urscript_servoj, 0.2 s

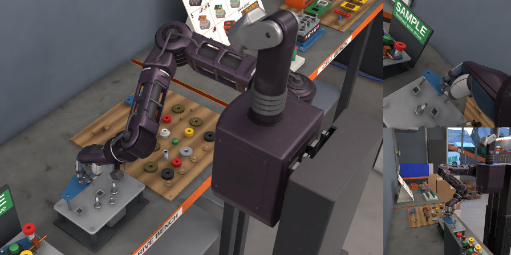R joints 96 3 -115 117 32 -77 119, 431 139 1026, 19 15 -97, 94 25 22, 0, tips 13 36 103, 22 45 106, 5 40 103, -8 35 47, -18 35 43. Torso joints 758. Base. Camera -275 717 1990, 42 -61 -67, -81 -59 3
servoj([1.6760, 0.0452, -2.0142, 2.0369, 0.5566, -1.3367, 2.0700])
rq_move(255)
set_thumb([0.013, 0.036, 0.103])
set_index([0.022, 0.045, 0.106])
set_middle([0.005, 0.040, 0.103])
set_ring([-0.008, 0.035, 0.047])
set_little([-0.018, 0.035, 0.043])
set_torso([0.758])
set_base([0.000, 0.000, 0.0000])

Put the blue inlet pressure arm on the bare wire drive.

servoj([1.6724, 0.0443, -2.0159, 2.0308, 0.5534, -1.3335, 2.0685])
set_thumb([0.016, 0.047, 0.098])
set_index([0.018, 0.035, 0.102])
set_middle([0.005, 0.036, 0.101])
set_ring([-0.008, 0.035, 0.048])
set_little([-0.018, 0.034, 0.044])
set_base([0.000, 0.000, 0.0006])
